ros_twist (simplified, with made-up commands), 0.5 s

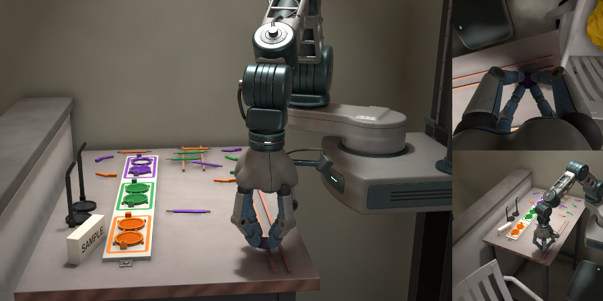R 365 312 44, 0 0 -100, 87 49 0, 23, tips 0 -21 157, 21 0 157, 0 20 157, -20 0 157. Base. Camera 541 1222 494, -11 -94 -31, -99 12 0

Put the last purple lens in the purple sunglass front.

twist: {linear: {x: 0.103, y: -0.238, z: 0.006}, angular: {x: -0.01, y: 0.00, z: 0.22}}
gripper: {position: 0.008}
thumb: {thumb_x: 0.000, thumb_y: 0.003, thumb_z: -0.001}
index: {index_x: -0.003, index_y: 0.000, index_z: -0.001}
middle: {middle_x: 0.000, middle_y: -0.005, middle_z: -0.002}
ring: {ring_x: 0.003, ring_y: 0.000, ring_z: -0.002}
cmd_vel: {linear: {x: 0.000, y: 0.000}, angular: {z: 0.000}}
